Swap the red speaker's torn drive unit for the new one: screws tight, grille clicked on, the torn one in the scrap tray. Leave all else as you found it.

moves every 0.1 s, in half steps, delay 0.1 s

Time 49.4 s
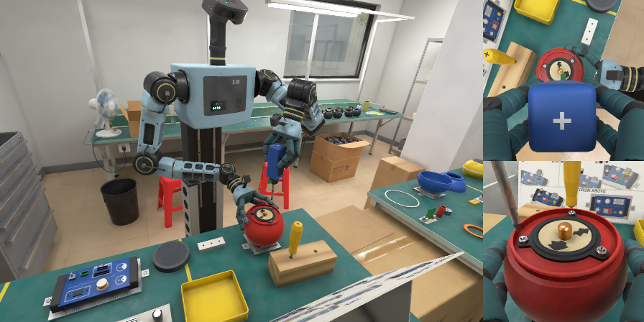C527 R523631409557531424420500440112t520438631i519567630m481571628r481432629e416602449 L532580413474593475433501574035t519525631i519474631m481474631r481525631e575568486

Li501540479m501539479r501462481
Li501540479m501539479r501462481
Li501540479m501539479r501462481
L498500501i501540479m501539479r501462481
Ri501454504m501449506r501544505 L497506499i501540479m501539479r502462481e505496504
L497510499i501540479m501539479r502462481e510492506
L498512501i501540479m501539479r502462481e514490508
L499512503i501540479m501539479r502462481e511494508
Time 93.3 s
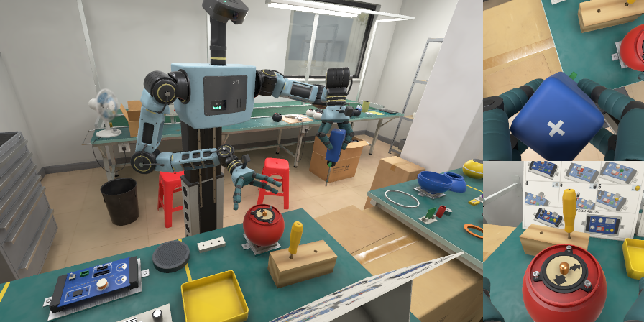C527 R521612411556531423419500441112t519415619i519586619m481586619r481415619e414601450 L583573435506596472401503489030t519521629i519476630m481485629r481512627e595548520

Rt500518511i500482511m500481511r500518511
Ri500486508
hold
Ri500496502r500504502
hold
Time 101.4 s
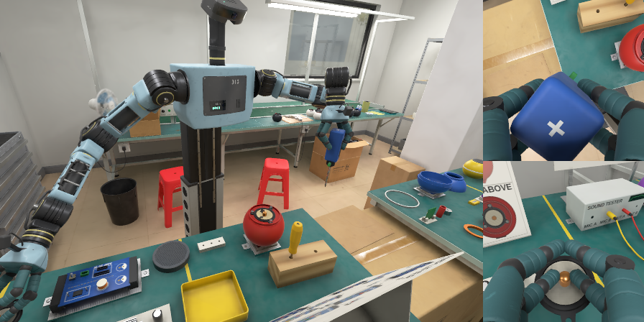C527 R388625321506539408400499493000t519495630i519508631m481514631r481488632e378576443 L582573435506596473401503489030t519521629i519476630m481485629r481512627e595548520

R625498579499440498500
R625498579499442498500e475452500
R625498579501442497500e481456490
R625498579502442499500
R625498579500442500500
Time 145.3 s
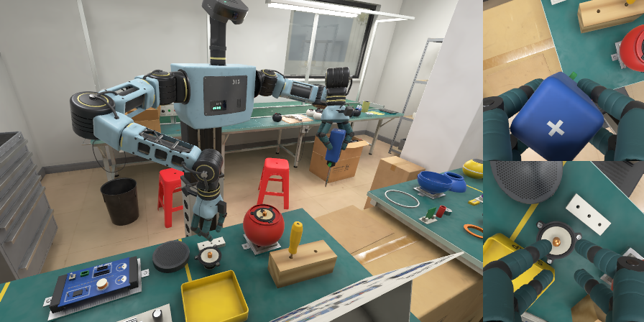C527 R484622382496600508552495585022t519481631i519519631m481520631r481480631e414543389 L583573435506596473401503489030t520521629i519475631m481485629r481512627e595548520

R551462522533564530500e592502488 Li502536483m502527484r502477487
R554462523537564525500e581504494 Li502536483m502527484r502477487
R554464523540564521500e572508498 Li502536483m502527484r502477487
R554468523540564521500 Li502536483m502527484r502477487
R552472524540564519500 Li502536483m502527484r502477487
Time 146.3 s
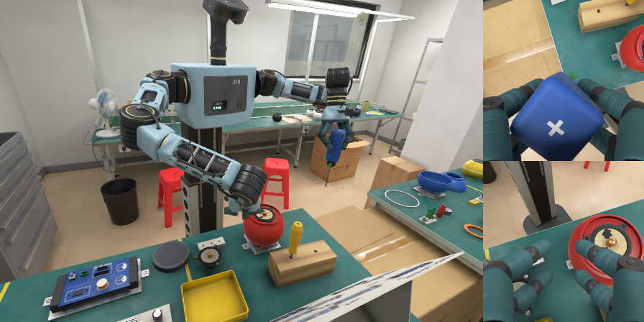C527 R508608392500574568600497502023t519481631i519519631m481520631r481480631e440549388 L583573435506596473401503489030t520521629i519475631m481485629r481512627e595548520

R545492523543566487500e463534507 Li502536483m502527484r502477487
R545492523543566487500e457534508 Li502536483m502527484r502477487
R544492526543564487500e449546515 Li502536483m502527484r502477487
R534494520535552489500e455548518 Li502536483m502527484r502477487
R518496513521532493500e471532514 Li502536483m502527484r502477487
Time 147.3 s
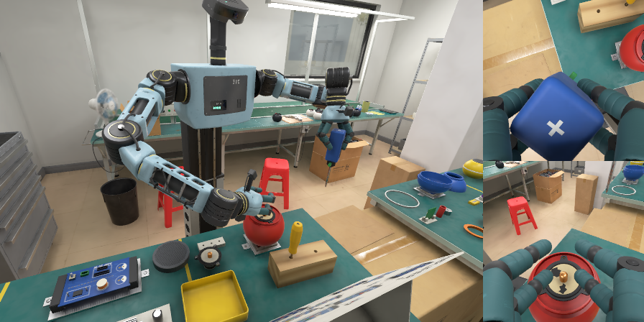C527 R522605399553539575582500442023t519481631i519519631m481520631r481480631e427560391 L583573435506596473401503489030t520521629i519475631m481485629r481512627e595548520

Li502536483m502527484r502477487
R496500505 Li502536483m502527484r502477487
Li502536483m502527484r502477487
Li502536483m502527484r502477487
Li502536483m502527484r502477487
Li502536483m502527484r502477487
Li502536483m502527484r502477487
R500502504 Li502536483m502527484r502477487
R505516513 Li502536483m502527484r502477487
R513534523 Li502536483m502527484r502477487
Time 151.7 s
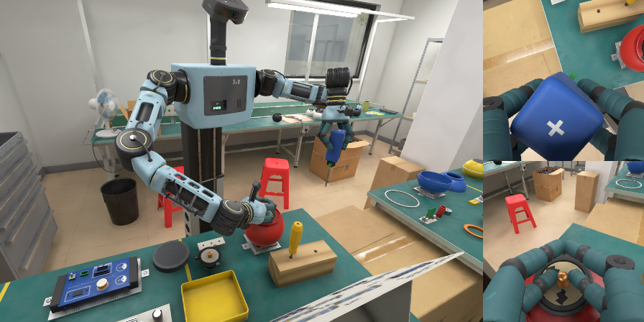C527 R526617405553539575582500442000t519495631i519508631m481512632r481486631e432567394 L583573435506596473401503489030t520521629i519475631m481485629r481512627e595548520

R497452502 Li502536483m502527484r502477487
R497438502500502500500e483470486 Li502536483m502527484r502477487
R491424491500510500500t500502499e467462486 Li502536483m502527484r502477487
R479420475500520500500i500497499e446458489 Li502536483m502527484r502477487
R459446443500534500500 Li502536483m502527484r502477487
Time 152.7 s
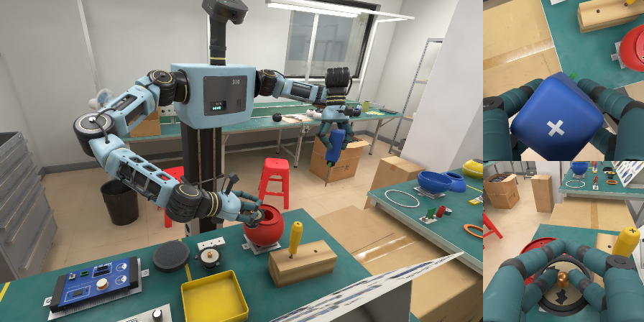C527 R513604383579539548552500415000t519495631i519508631m481512632r481486631e409557394 L582573435506596473401503489030t520521629i519475631m481485629r481512627e595548520

R420546382500558500500e452534541 Li502536483m502527484r502477487
R421546384498560501500e459538541 Li502536483m502527484r502477487
R423550387498560501500e471544542 Li502536483m502527484r502477487
R428556396498556501500t500501499i500497499e485548538 Li502536483m502527484r502477487
R444564421500548500500e498552533 Li502536483m502527484r502477487
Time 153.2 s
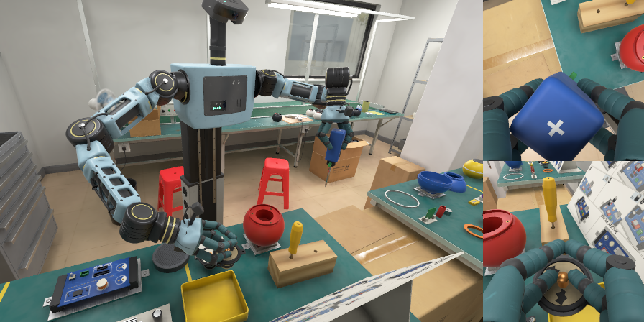C527 R497614356591539511511500401000t519495631i519508630m481512632r481486631e398563402 L583573435506596473401503489030t520521629i519475631m481485629r481512627e595548520

R463566450500536500500e509550529 Li502536483m502527484r502477487
R482548476500524500500 Li502536483m502527484r502477487
R493526492t500502499 Li502536483m502527484r502477487
Li502536483m502527484r502477487
Li502536483m502527484r502477487
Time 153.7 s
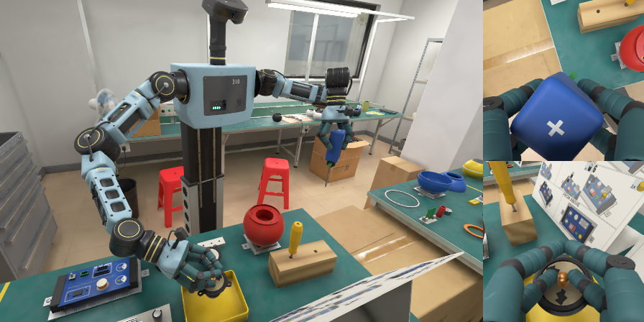C527 R490625346592539492491500400000t519495630i519508631m481512632r481486631e399572408 L582573435506596473401503489030t520521629i519475631m481485629r481512627e595548520

Li502536483m502527484r502477487
Li502536483m502527484r502477487
Li502536483m502527484r502477487
Li502536483m502527484r502477487
R499516503 Li502536483m502527484r502477487
R500544504 Li502536483m502527484r502477487
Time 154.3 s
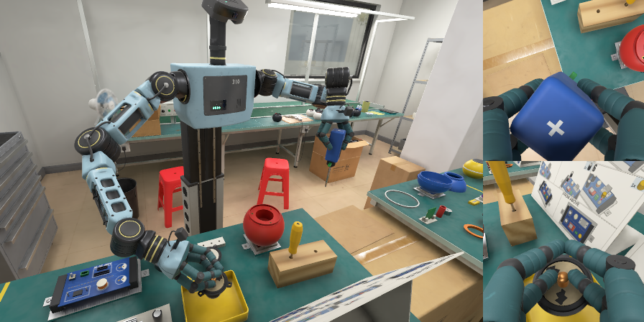C527 R491625346592539491490500400000t519495630i519508631m481512632r481486631e399572408 L582573435506596473401503489030t520521629i519475631m481485629r481512627e595548520

R500560504 Li502536483m502527484r502477487
R500560504 Li502536483m502527484r502477487
R499548503i500496499 Li502536483m502527484r502477487
R499534503 Li502536483m502527484r502477487
R497520504 Li502536483m502527484r502477487
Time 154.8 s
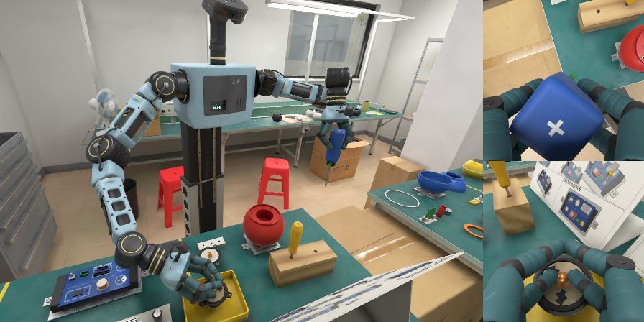C527 R491636346592539491491500400000t519495630i519508631m481512632r481486631e405578409 L583573435506596473401503489030t520521629i519475631m481485629r481512627e595548520

Li502536483m502527484r502477487
Ri500497498 Li502536483m502527484r502477487
Li502536483m502527484r502477487
Li502536483m502527484r502477487
Li502536483m502527484r502477487
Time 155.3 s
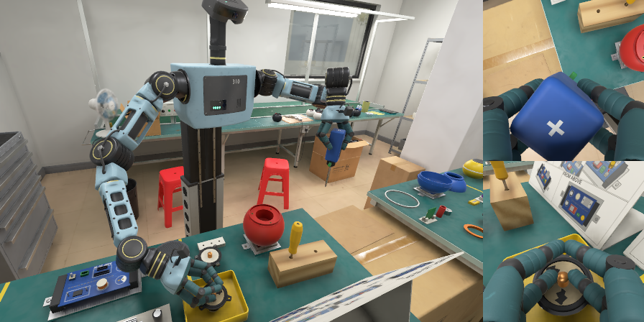C527 R491638346592539491490500400000t519495630i519508630m481512632r481486631e406580410 L583573435506596473401503489030t520521629i519475631m481485629r481512627e595548520

Rt500501500i500498499m500495498r500505498 Li502536483m502527484r502477487
Rt500494500i500504500m500500499r500501499 Li502536483m502527484r502477487
Rt500488501i500509501m500505500r500497500 Li502536483m502527484r502477487
Rt500487501i500510501m500506500r500496500 Li502536483m502527484r502477487
Rm500506500r500496500 Li502536483m502527484r502477487
Rt500497500m500505500r500496500 Li502536483m502527484r502477487
Rm500505500 Li502536483m502527484r502477487
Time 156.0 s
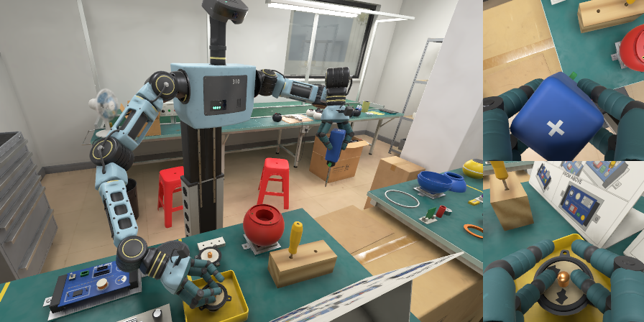C527 R491638347592539491490500400018t519482631i519517631m481516631r481483631e406580410 L583573435506596473401503489030t520521629i519475631m481485629r481512627e595548520

Li502536483m502527484r502477487
Li502536483m502527484r502477487
Li502536483m502527484r502477487
Li502536483m502527484r502477487
Rm500501500 Li502536483m502527484r502477487
Li502536483m502527484r502477487
Rt500499500i500501500 Li502536483m502527484r502477487
R499492503 Li502536483m502527484r502477487
R499480503 Li502536483m502527484r502477487
R498464505499498498500m500500501 Li502536483m502527484r502477487
R495450512m500499500 Li502536483m502527484r502477487
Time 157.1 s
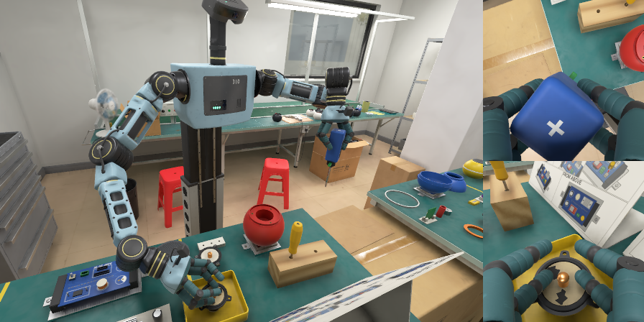C527 R491637346591539491490500400022t519481631i519519631m481520631r481480631e406579410 L583573435506596473401503489030t520521629i519475631m481485629r481512627e595548520

R482450538499488498500 Li502536483m502527484r502477487
R465462577500476500500 Li502536483m502527484r502477487
R451474610500466500500 Li502536483m502527484r502477487
R443482628500460500500e433468535 Li502536483m502527484r502477487
R446486624502462499500e443474534 Li502536483m502527484r502477487
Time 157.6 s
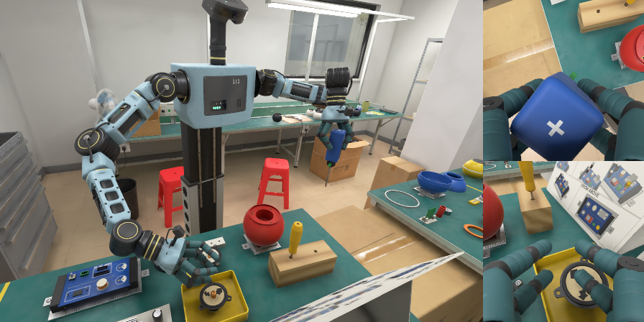C527 R486629357592540501501500400022t519481631i519519631m481520631r481480631e394573412 L583573435506596473401503489030t520521629i519475631m481485629r481512627e595548520

R452490607502466499500 Li502536483m502527485r502477487
R469492575501476497500 Li502536483m502527485r502477487
R482494542 Li502536483m502527484r502477487
Li502536483m502527484r502477487
R497498506500496500500 Li502536483m502527484r502477487
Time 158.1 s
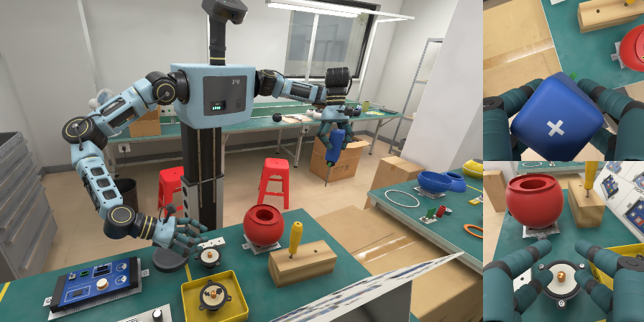C527 R477627377590539520521500402022t519481631i519519631m481520631r481480631e385567417 L582573435506596473401503489030t520521629i519475631m481485629r481512627e595548520

Li502536483m502527484r502477487
Li502536483m502527484r502477487
Li502536483m502527484r502477487
R506510503 Li502536483m502527484r502477487
R520530507500502500500 Li502536483m502527484r502477487
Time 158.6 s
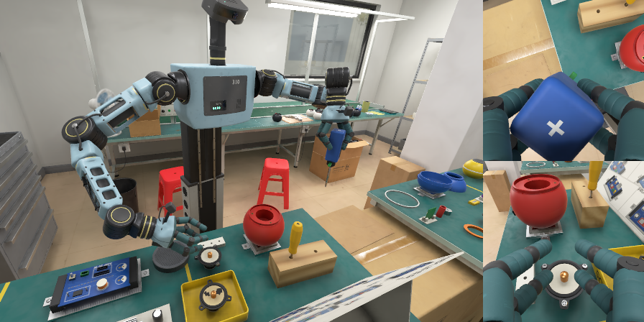C527 R477627378590539521523500403022t519481631i519519631m481520631r481480631e385567417 L582573435506596473401503489030t520521629i519475631m481485629r481512627e595548520

R530544508 Li502536483m502527485r502477487
R535550510 Li502536483m502527485r502477487
R530544508 Li502536483m502527484r502477487
R520534507 Li502536483m502527484r502477487
R508526507 Li502536483m502527484r502477487
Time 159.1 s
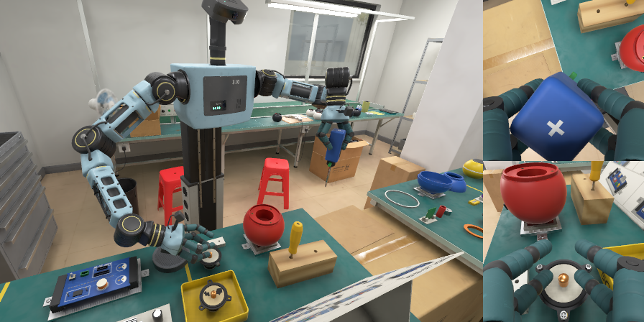C527 R483635379590539521522500403022t519481631i519519631m481520631r481480631e390575418 L583573435506596473401503489030t520521629i519475631m481485629r481512627e595548520

R502520503 Li502536483m502527484r502477487
R499514503 Li502536483m502527484r502477487
R499508503 Li502536483m502527484r502477487
Li503536483m502527484r502477487
Li503536483m502527484r502477487
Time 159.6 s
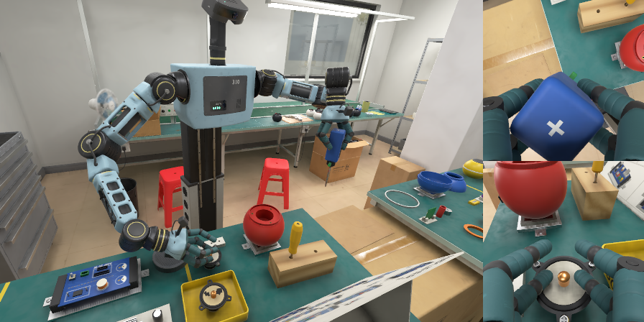C527 R484639379590539521522500403022t519481631i519519631m481520631r481480631e393578419 L582573435506596473401503489030t520521629i519475631m481485629r481512627e595548520

Lt498478491i503536483m502527484r502477487
Rt500502500i500498500r500501500 Li503536483m502527485r502477487
Rt500505500i500494500m500496500r500505500 Li503536483m502527484r502477487
Rt500505500 Li503536483m502527484r502477487
Rt500505500i500494500m500495500 Li503536483m502527484r502477487
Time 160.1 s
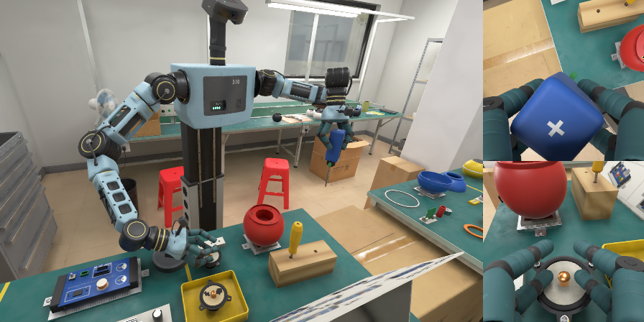C527 R484639379590539520522500403017t519484631i519517631m481519631r481481631e393578419 L582573435506596473401503489030t519521629i519475631m481484629r481512627e595548520

Rt500505500i500494500m500495500r500506500 Li503536483m502527484r502477487
Rt500505500i500494500m500495500r500506500 Li502536483m502527484r502477487
Rt500505500i500494500m500495500r500507500 Li502536483m502527484r502477487
Rt500506500i500494500m500494500r500507499 Li502536483m502527484r502477487
Rt500506500i500495500m500499500r500508499 Li502536483m502527484r502477487
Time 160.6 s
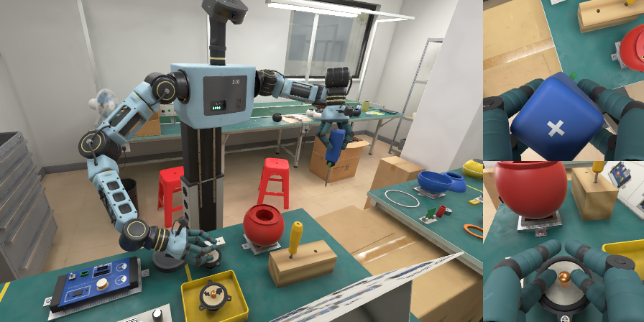C527 R484639379590539521522500403001t519491631i519508631m481515632r481485632e393578419 L583573435506596472401503489030t519521629i519475631m481484629r481512627e595548520

Rt500504500r500508499 Li502536483m502527484r502477487
Rt500502499i500497498m500496498r500505498 Li502536483m502527484r502477487
Rt500504498i500493497m500492498r500507497 Li502536483m502527484r502477487
Rm500491498 Li502536483m502527484r502477487
Rm500492497r500507497 Li502536483m502527484r502477487
Li502536483m502527484r502477487
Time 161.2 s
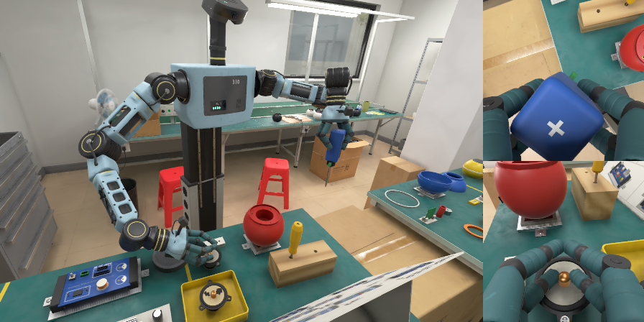C527 R484639379590539521522500403000t519494631i519506632m481514632r481488632e393578419 L583573435506596473401503489030t519521629i519475631m481484629r481512627e595548520

Li502536483m502527484r502477487
Rm500493498 Li502536483m502527484r502477487
Rt500503498i500495497 Li502536483m502527484r502477487
Li502536483m502527484r502477487
Li502536483m502527484r502477487
Rt500502499 Li502536483m502527484r502477487
R498498501 Li502536483m502527484r502477487
R498492501 Li502536483m502527484r502477487
R498478501 Li502536483m502527484r502477487
R499462503i500496498 Li502536483m502527484r502477487
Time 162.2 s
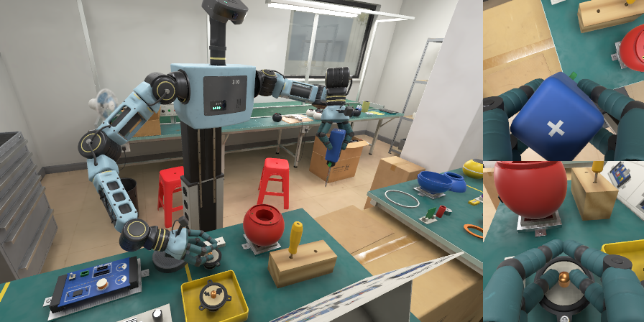C527 R484639379590539520522500402000t519494631i519506631m481514632r481488632e393578419 L583573435506596473401503489030t519521629i519475631m481484629r481512627e595548520

R505446509500504500500 Li502536483m502527484r502477487
R517432514499508498500e470456492 Li502536483m502527484r502477487
R535414522500512500500 Li502536483m502527484r502477487
R551398529500518500500 Lt499478491i502536483m502527484r502477487
R564388537500520500500 Li502536483m502527484r502477487
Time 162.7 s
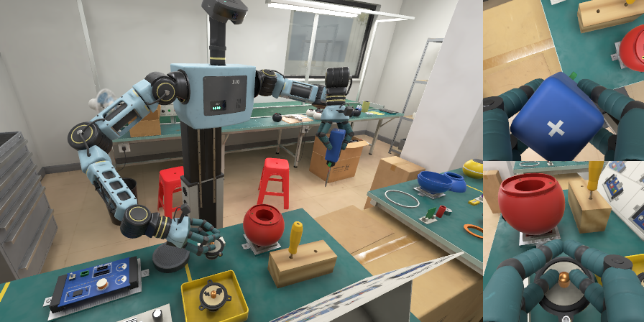C527 R487628380590539516518500402000t519494631i519507631m481514632r481488632e387570417 L582573435506596473401503489030t519521629i519475631m481484629r481512627e595548520

R574386541501522497500 Li502536483m502527484r502477487
R579398543501520497500 Li502536483m502527484r502477487
R579418543501516497500 Li502536483m502527484r502477487
R577436539499512498500 Li502536483m502527484r502477487
R568458535499510498500e535490460 Li502536483m502527484r502477487
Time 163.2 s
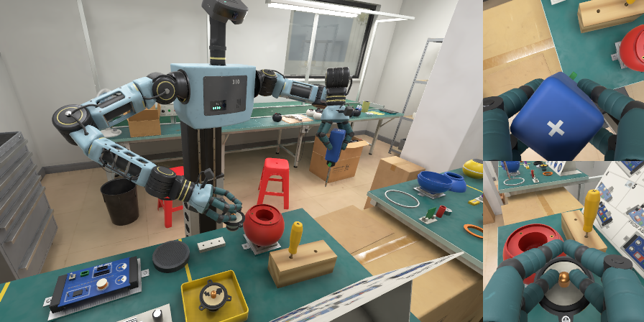C527 R502606388592540503503500400000t519494631i519507631m481514632r481488632e385557411 L583573435506596473401503489030t519521629i519475631m481484629r481512627e595548520

R561476535499508498500t500502498i500496498e535520476 Li502536483m502527484r502477487
R556490535501508497500e534552495 Li502536483m502527484r502477487
R554496531501510497500t500501499e534576511 Li502536483m502527484r502477487
R551502526499512498500 Li502536483m502527484r502477487
R553510525499514498500 Li502536483m502527484r502477487
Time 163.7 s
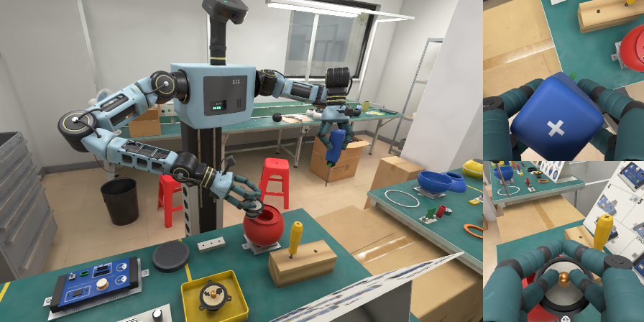C527 R516601395592539497497500400000t519493630i519506630m481514632r481488632e392562407 L583573435506596473401503489030t519521629i519475631m481484629r481512627e595548520

R550514524500514500500 Li502536483m502527484r502477487
R535512517 Li502536483m502527484r502477487
Li502536483m502527484r502477487
Li502536483m502527484r502477487
Li502536483m502527484r502477487
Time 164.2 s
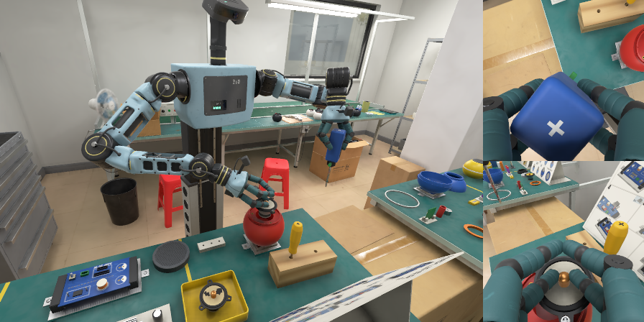C527 R526604399592539490489500401000t519493630i519506630m481514632r481488632e399578413 L583573435506596473401503489030t519521629i519475631m481484629r481512627e595548520

Li502536483m502527484r502477487
Li502536483m502527484r502477487
Li502536483m502527484r502477487
R503502517498502501500 Li502536483m502527484r502477487
R505506534498504501500 Li502536483m502527484r502477487
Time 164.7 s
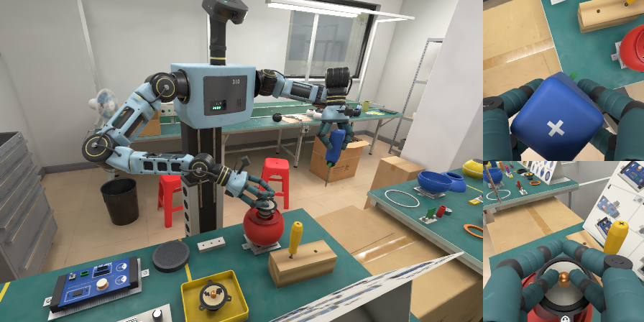C527 R526604399592539490489500401000t519493630i519506630m481514632r481488632e399578413 L583573435506596473401503489030t519521629i519475631m481484629r481512627e595548520

R504512537500506500500 Li502536483m502527484r502477487
R502516529 Li502536483m502527484r502477487
R500522516 Li502536483m502527484r502477487
R498526508 Li502536483m502527484r502477487
R497532502 Li502536483m502527484r502477487
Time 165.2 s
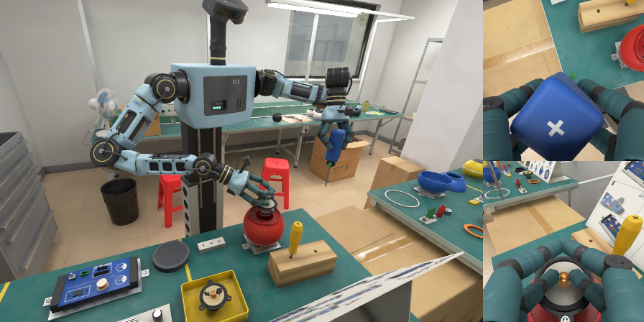C527 R527607405591539488486500401000t519493630i519506630m481514632r481488632e400584419 L583573435506596473401503489030t519521629i519475631m481484629r481512627e595548520

R496538500 Li502536483m502527484r502477487
R497538502t500502499 Li502536483m502527484r502477487
R497536502 Li502536483m502527484r502477487
R497528504 Li502536483m502527484r502477487
R499520503 Li502536483m502527484r502477487
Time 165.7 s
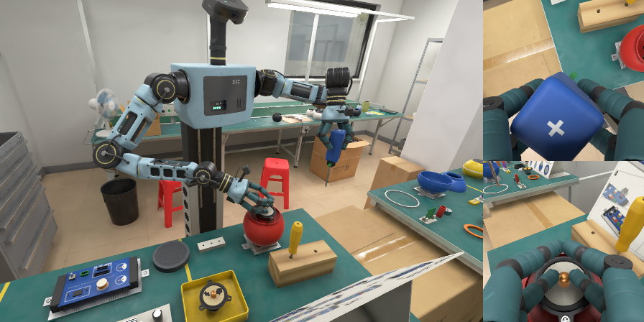C527 R527615405591539488486500401000t519493630i519506630m481514632r481488632e400586421 L583573435506596473401503489030t519521629i519475631m481484629r481512627e595548520

R498512501 Li502536483m502527484r502477487
R498510501 Li502536483m502527484r502477487
Li502536483m502527484r502477487
Li502536483m502527484r502477487
Li502536483m502527484r502477487
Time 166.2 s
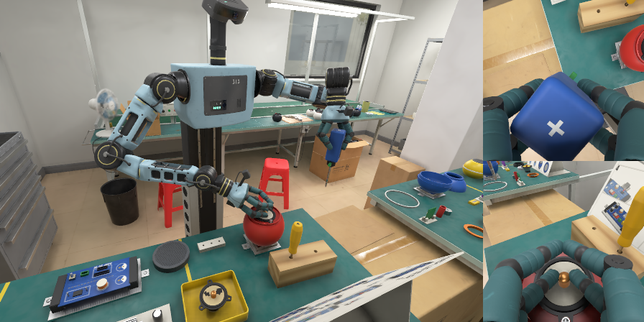C527 R527618404591539488486500401000t519493630i519506630m481514632r481488632e401586422 L583573435506596473401503489030t519521629i519475631m481484629r481512627e595548520

R497504502500500500500 Li502536483m502527484r502477487
Li502536483m502527484r502477487
Li502536483m502527484r502477487
Li502536483m502527484r502477487
Rt499500500i500499499m500495498r500505498 Li502536483m502527484r502477487
Rt500494501i500506501m500499499r500500499 Li502536483m502527484r502477487
Rt500488501i500513501m500504499r500495499 Li502536483m502527484r502477487
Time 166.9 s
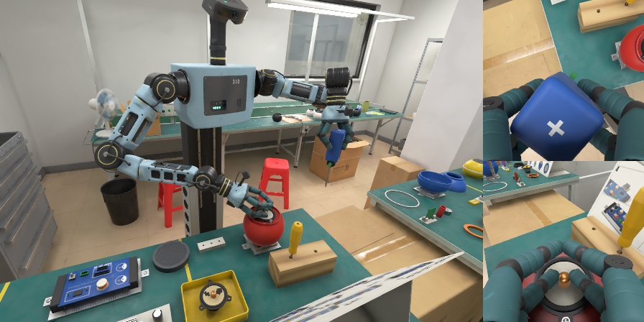C527 R527618405591538487486500401000t519493630i519506630m481514632r481488632e401586422 L583573435506596473401503489030t519521629i519475631m481484629r481512627e595548520

Rt500488501i500513501m500505500r500494500 Li502536483m502527484r502477487
Rt500492500m500505500r500494500 Li502536483m502527484r502477487
R497502502t500497500i500504500m500505500r500494500 Li502536483m502527484r502477487
Li502536483m502527484r502477487
Rt500501500 Li502536483m502527484r502477487
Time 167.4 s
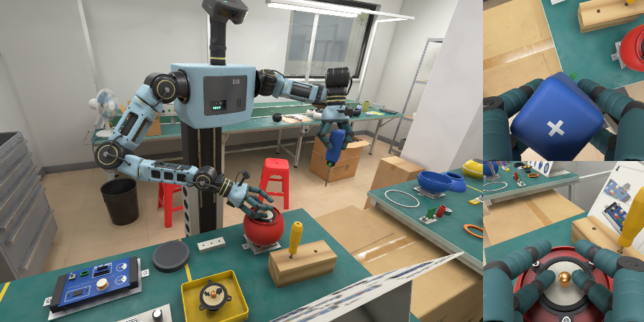C527 R527618405591539488486500401023t519480631i519519631m481517631r481482631e401586422 L583573435506596472401503489030t519521629i519475631m481484629r481512627e595548520

Rm500504501r500497501 Li502536483m502527484r502477487
Ri500499500 Li502536483m502527484r502477487
Rt500501500 Li502536483m502527484r502477487
Li502536483m502527484r502477487
Rr500499501 Li502536483m502527484r502477487
Rt500497500i500502500m500505501r500496501 Li502536483m502527484r502477487
R498496501t500485500i500514500m500519500r500483500 L484498488i502536483m502527484r502477487
R498486501t500474500i500526500m500534499r500467499 L464498468500502500500i502536483m502527484r502477487
R498472501t500466499i500536499m500549494r500452494 L437496441i502536483m502527484r502477487
R498458501t500465499i500537499m500538497r500462497 L416494419500504500500i502536483m502527484r502477487
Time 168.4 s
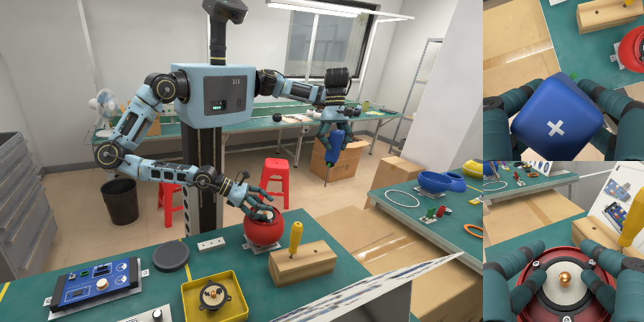C527 R527617405591539487486500401043t519469632i519529632m481533632r481468632e401586422 L581573433506596473401503490030t519521629i519475631m481484629r481512627e595548517

R504446507498510497500i500527499m500520499r500479499e505516518 L400494407497506499500i502536483m502527484r502477487
R511432512498526492500r500494501 L393494404497506499500i502536483m502527484r502477487e458492384
R521424521495544487500m500499502r500501502 L393494404497506499500i502536483m502527484r502477487
R526420522496556484500 L397494406i502536483m502527484r502477487
R527422519493560483500 L411496419497504499500i502536483m502527484r502477487
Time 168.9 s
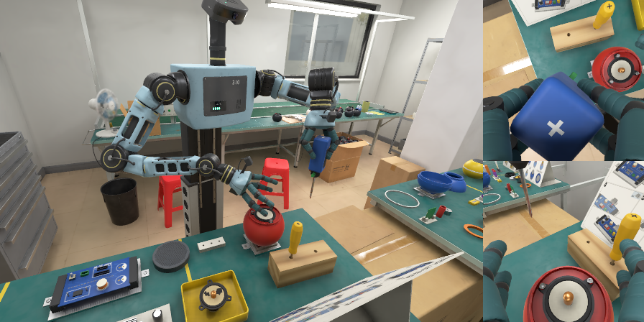C527 R529606406591536477475500403112t519434631i519566631m481568630r481433630e403593431 L561573413505596473400503493030t519521629i519475631m481484629r481512627e588548493

R525430516494558485500 L429496434498504501500i502536483m502527484r502477487
R518448513494544490500m500499500 L453496457i502536483m502527484r502477487
L474496478i502536483m502527484r502477487
Li502536483m502527484r502477487
Li502536483m502527484r502477487
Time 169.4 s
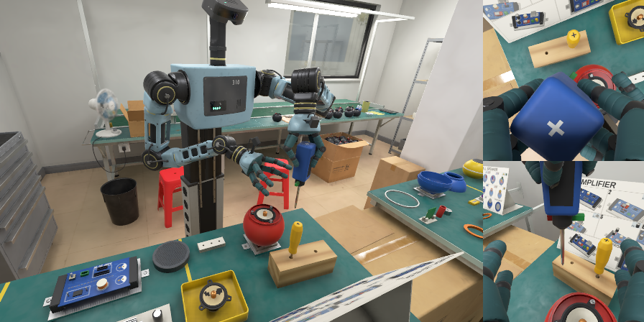C527 R533592408579526445443500418112t519434631i519566631m481566631r481434631e421603462 L547573399504596473400503496030t519521629i519475631m481484629r481512627e578546478

Li502536483m502527484r502477487
Li502536483m502527484r502477487
Li502536483m502527484r502477487
Li502536483m502527484r502477487
Li502536483m502527484r502477487
Li502536483m502527484r502477487
Li502536483m502527484r502477487
